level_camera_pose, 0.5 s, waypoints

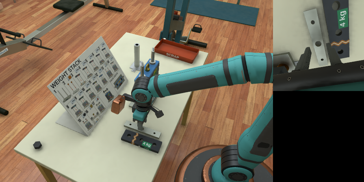R 23 863 649, -1 100 0, -40 0 -92, 41. Base. Camera 914, 0 71 71, 100 0 0
R506716412499600500460500408041 B500500500

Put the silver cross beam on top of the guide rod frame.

R506725412
